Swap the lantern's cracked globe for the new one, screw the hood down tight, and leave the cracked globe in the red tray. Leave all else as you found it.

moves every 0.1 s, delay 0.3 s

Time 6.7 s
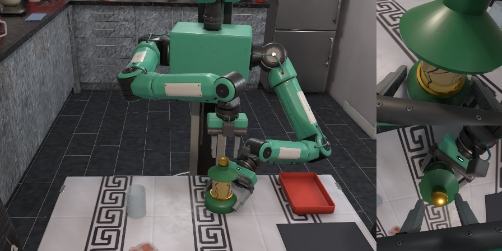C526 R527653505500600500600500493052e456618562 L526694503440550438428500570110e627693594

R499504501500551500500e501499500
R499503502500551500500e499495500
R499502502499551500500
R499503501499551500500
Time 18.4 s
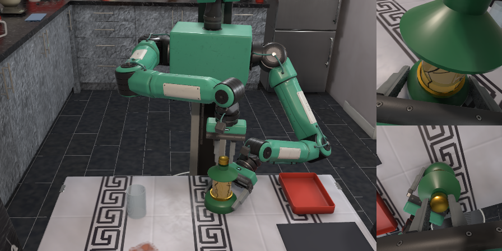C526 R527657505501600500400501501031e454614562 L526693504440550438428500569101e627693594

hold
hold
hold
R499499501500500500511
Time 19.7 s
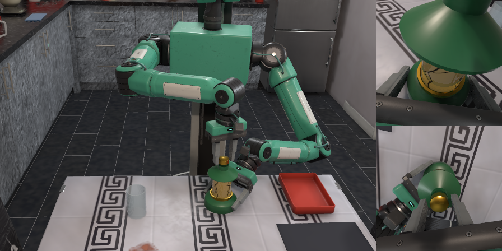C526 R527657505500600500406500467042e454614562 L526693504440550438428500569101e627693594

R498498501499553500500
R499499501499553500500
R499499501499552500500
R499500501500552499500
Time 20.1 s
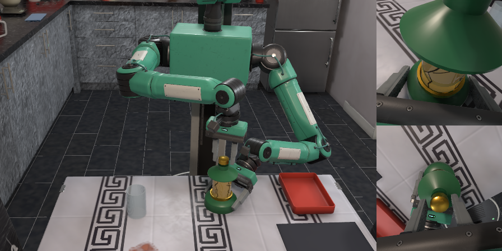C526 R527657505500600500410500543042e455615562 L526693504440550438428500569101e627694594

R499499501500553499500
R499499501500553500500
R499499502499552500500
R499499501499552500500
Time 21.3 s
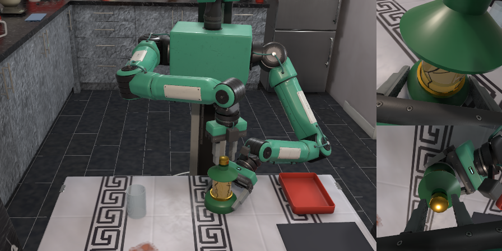C526 R527657505500600500595500532042e454617562 L526693504440550438428500569101e627693594

R500498501500552500500
R499499501500552500500
R499499501500552500500e502507501
R499499501499552500500
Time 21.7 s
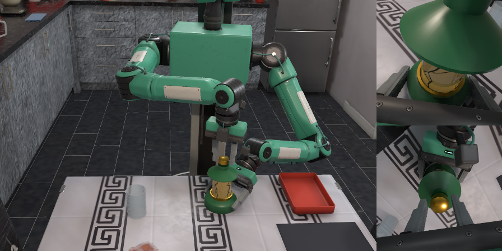C526 R527657505500600500590500455042e454617562 L526693504440550438428500569101e627693594

R499499501500541500500
R500498502500520500500
hold
hold
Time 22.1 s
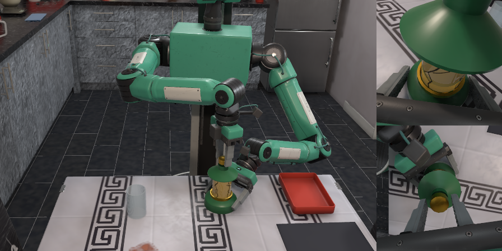C526 R527657505500600500532500405042e455619562 L526693504440550438428500569101e627694594

hold
R499499501500500499460
R499499501500500499460
R499499501500500500464
hold
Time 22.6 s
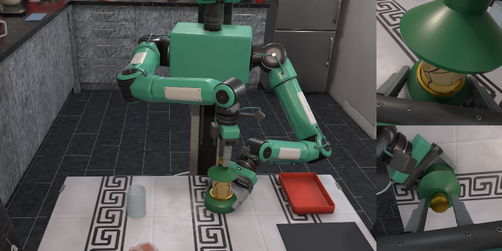C526 R527657505500600500515500401042e455619562 L526693504440550438428500569101e627694594

R499499501500488500500
R499499501500467500500
R499499501500453500500
R499499501500448500500
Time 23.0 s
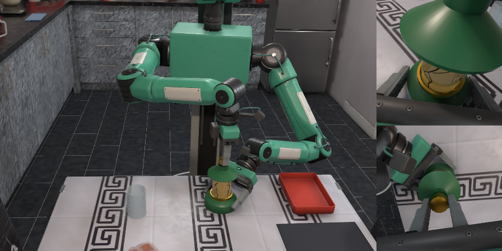C526 R527657505500600500515500401031e455619562 L526693504440550438428500570101e627694594

R499499501500448500500
R499499501500448500500
R499499501500447500500
R499499501500447500500
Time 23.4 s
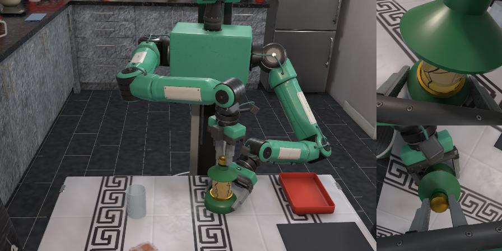C526 R527657505500600500569500428031e455618562 L526693504440550438428500569101e627694594

R499499501500448500500
R499499501500448500500
R499499501500447500500
R499499501500447501500
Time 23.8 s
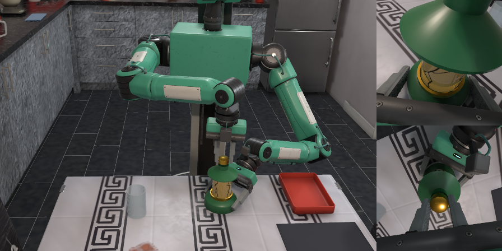C526 R527657505500600500600500498031e454617562 L526693504440550438428500569101e627694594

R500499501500448501500
R500499501500448500500
R500499501500448500500
R499499501500447500500
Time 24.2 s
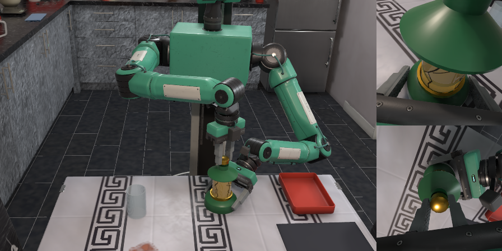C526 R527657505500600500572500569031e454616562 L526693504440550438428500569101e627694594

R500499502500447500500
R499499502500447500500
R500499502500447500500
R500499502501447500500
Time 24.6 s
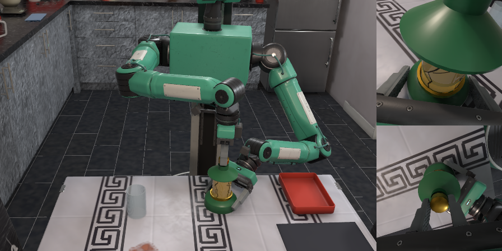C526 R527657505500600500502500600031e454615562 L526693504440550438428500569101e627694594

R500499502500448501500
R499499502500448500500
R499500502501448500500
R499500502501447501500
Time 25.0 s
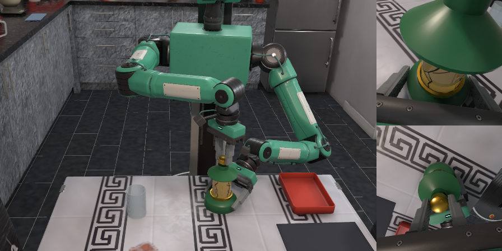C526 R527657505500600500430500572031e454614562 L526693504440550438428500569101e627694594

R499499502500447501500e504503499
R499499502500448501500
R499500502501460501500
R499500502501480501500
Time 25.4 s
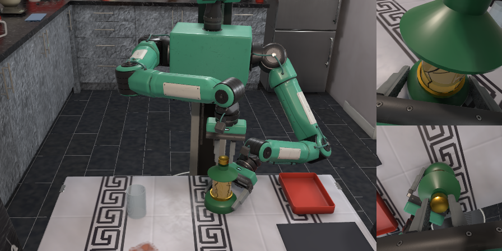C526 R527657505500600500400500501031e454613562 L526693504440550438428500569101e627694594

hold
hold
R499499501500500500500
hold
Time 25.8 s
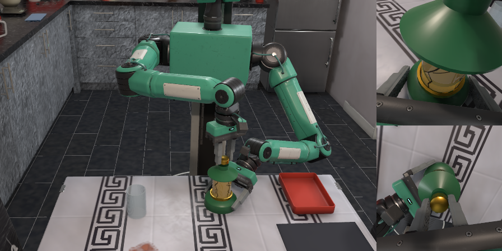C526 R527657505500600500415500448031e454614562 L526693504440550438428500570101e627693594

hold
hold
R499499501500500500511
hold
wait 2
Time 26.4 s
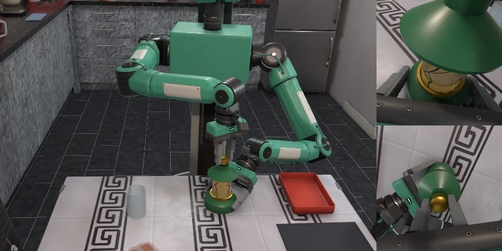C526 R527657505500600500415500447031e454614562 L526693504440550438428500570101e627693594

R499499502500502500500
R499499502499518500500
R499499502499539500500
R499499501500550500500
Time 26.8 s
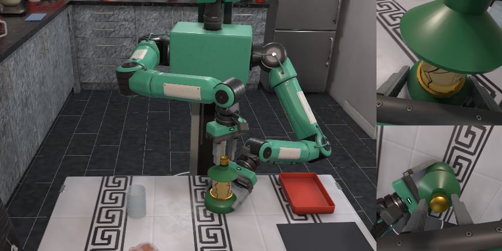C526 R527657505500600500415500447042e454614562 L526693504440550438428500570101e627693594

R499499501500552500500
R500499501500552500500
R499499501499552500500
R499499501499552500500
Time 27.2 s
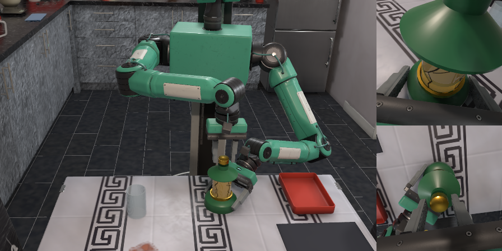C526 R527657505500600500400500502042e454614562 L526693504440550438428500570101e627693594

R499499501500553499500
R499499502500553499500
R499499501499553500500
R499499501499552500500e503504499
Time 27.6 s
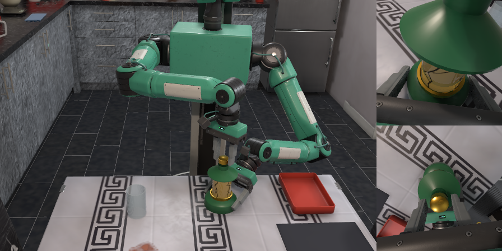C526 R527657505500600500430500572042e454614562 L526693504440550438428500570101e627693594

R500499501500552500500
R499500502500553500500
R499499502499553500500
R499499501499552500500
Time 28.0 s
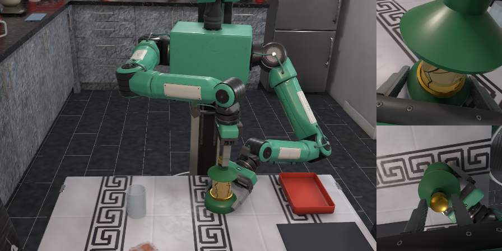C526 R527657505500600500502500600042e454615562 L526693504440550438428500570101e627693594

R499499501500552499500
R499499501500552499500
R499499501499553500500
R499499501499553500500
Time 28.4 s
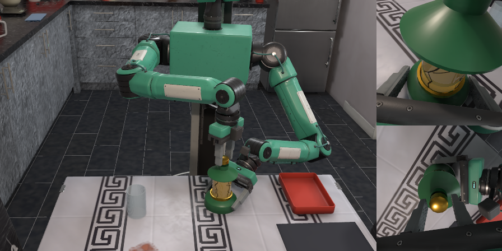C526 R527657505500600500572500569042e454615562 L526693504440550438428500570101e627693594

R499499501500552500500e503507499
R499499501500552500500
R500499502500552500500
R499498502500552500500
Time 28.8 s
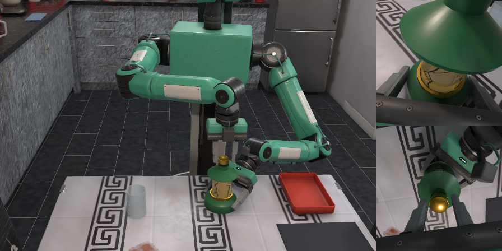C526 R527657505500600500600500497042e454616562 L526693504440550438428500570101e627693594

R499499501500553500500
R499499501499553500500
R499499501499551500500
R499499501500535500500
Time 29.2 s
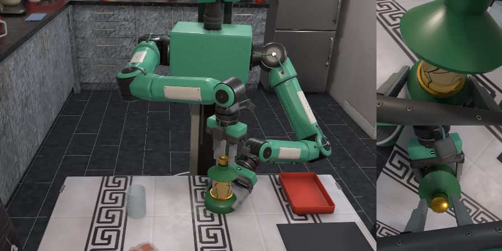C526 R527657505500600500569500428042e455618562 L526693504440550438428500570101e627693594

hold
R500499501500502500500
hold
R499499501500500500460
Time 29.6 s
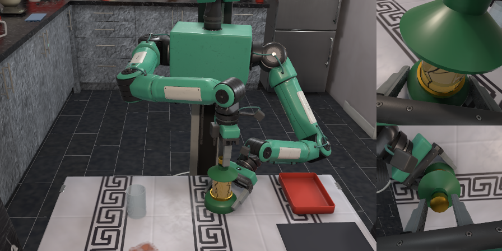C526 R527657505500600500515500401042e455619562 L526693504440550438428500570101e627693594

R499499501500500500460
R499499502500500499462
hold
R499499502500498500500
R499499502500482500500
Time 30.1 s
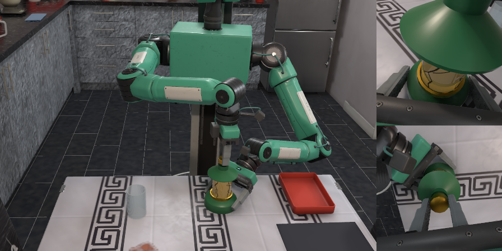C526 R527657505500600500515500401031e455619562 L526693504440550438428500570101e627693594

R499499502500462500500
R499499502500451500500
R499499501500447500500
R499499501500447500500
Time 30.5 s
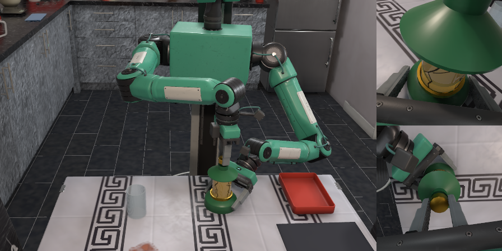C526 R527657505500600500525500403031e455619562 L526693504440550438428500570101e627693594

R499499501500447500500
R499499501500447500500
R499499501500448500500
R499499501500448501500
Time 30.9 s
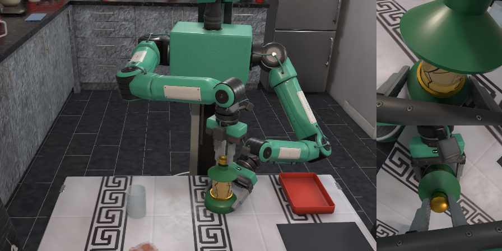C526 R527657505500600500585500447031e454617562 L526693504440550438428500569101e627693594

R499499501500447501500
R499499501500448500500
R499499501500448500500
R500499502500447501500
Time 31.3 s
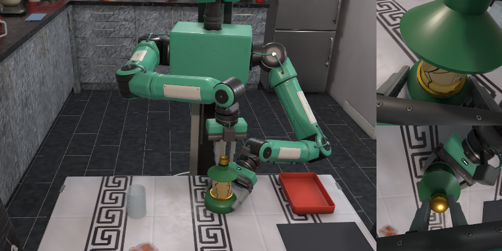C526 R527657505500600500597500523031e454616562 L526693504440550438428500569101e627693594

R500499502500447501500e503501500
R500499501500448500500
R499499501500448500500
R499499502500447500500
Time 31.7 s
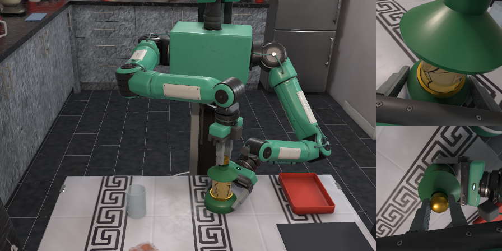C526 R527657505500600500552500585031e454615562 L526693504440550438428500569101e627693594

R500499502500447500500
R500499502500447500500
R500499502500448500500
R499499502501448500500
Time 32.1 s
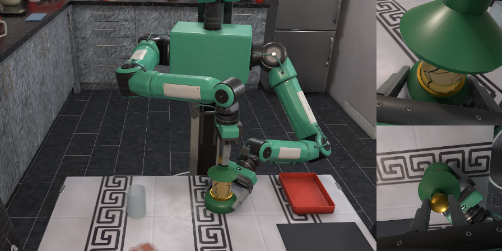C526 R527657505500600500477500597031e454615562 L526693504440550438428500569101e627693594

R499499502501447501500
R499499502500447501500
R499499502500447500500
R499499502501448500500
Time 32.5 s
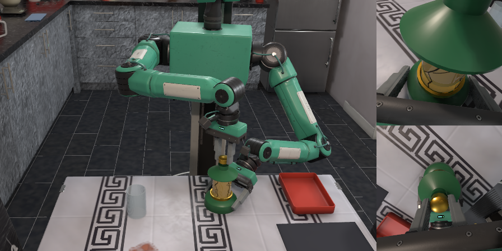C526 R527657505500600500415500552031e454614562 L526693504440550438428500569101e627693594

R499499502501449501500
R499499502500465501500
R499499502500486500500
hold
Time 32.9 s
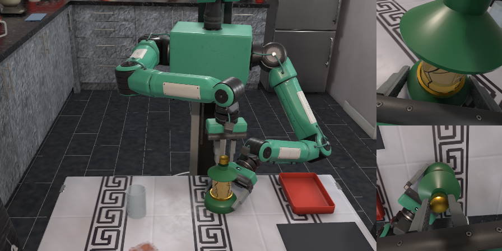C526 R527657505501600500403501476031e454613562 L526693504440550438428500569101e627693594

hold
R499499502500500501511
hold
hold
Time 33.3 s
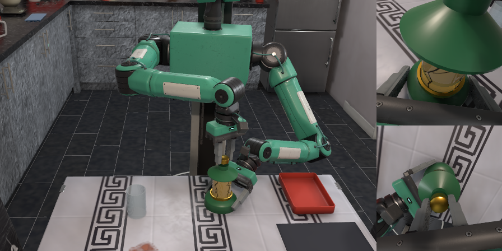C526 R527657505501600500415500447031e454613562 L526693504440550438428500569101e627693594

hold
R499499501500502500500
R499499501500518500500e502504500
R499499501500539499500
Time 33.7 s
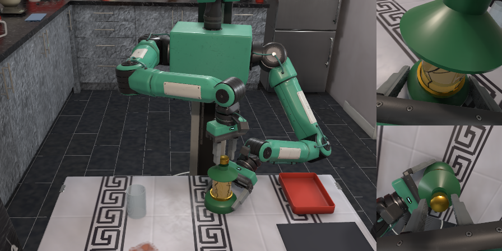C526 R527657505500600500415500447042e454613562 L526693504440550438428500570101e627693594

R500500501500550499500
R499499501499552500500
R499499501499552500500
R499499501500553500500
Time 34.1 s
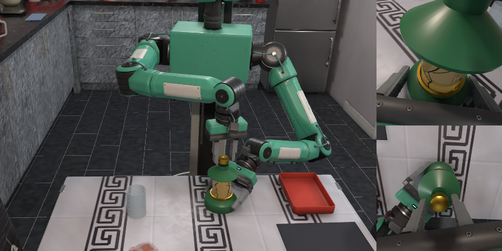C526 R527657505500600500402500482042e454614562 L526693504440550438428500570101e627693594

R499499501500553500500
R500499501499552500500
R499499501499552500500
R499499501500552499500e503506499
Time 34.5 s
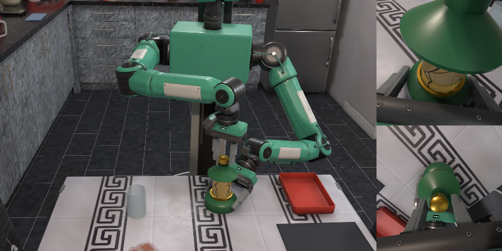C526 R527657505500600500418500557042e454614562 L526693504440550438428500570101e627693594

R499499501500553499500
R499499502499553500500
R499498502499552500500
R499499501500552500500
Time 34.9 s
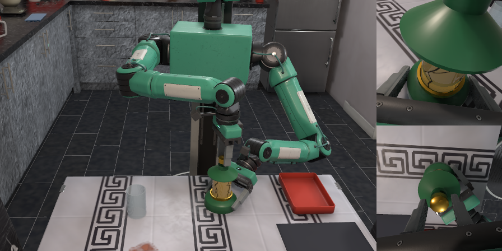C526 R527657505500600500482500598042e454615562 L526693504440550438428500569101e627693594

R499499501500553500500
R499499501499553500500
R499499501499552500500
R499499501500552500500
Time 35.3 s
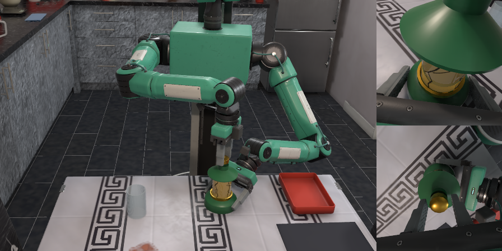C526 R527657505500600500557500582042e454615562 L526693504440550438428500569101e627693594

R499499501500553500500
R499499501499553500500
R499499501499552500500
R499499502500552499500
